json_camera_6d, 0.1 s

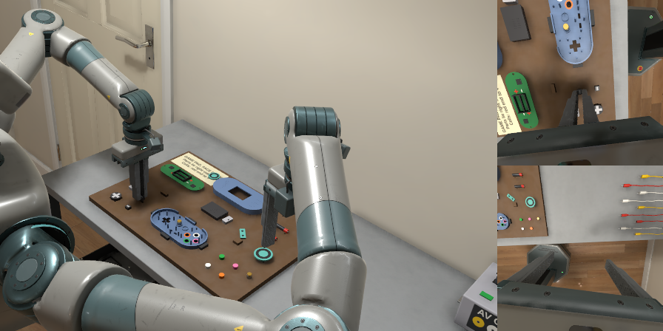R 76 166 991, -7 84 54, 58 47 -66, 128. L -289 74 1537, -7 84 54, -68 36 -64, 11. Base. Camera 945, 6 -84 -54
{"right": {"position": [0.076, 0.166, 0.991], "rotation": [0.809, -0.268, 0.523, 0.584, 0.469, -0.663], "gripper": 0.128}, "left": {"position": [-0.289, 0.074, 1.537], "rotation": [0.729, 0.408, -0.550, -0.681, 0.355, -0.640], "gripper": 0.011}, "base": [0.000, 0.000, 0.000]}

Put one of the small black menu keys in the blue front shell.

{"right": {"position": [0.076, 0.166, 0.991], "rotation": [0.809, -0.269, 0.523, 0.584, 0.468, -0.663], "gripper": 0.128}, "left": {"position": [-0.282, 0.062, 1.521], "rotation": [0.729, 0.408, -0.550, -0.681, 0.354, -0.641], "gripper": 0.008}, "base": [0.000, 0.000, 0.000]}
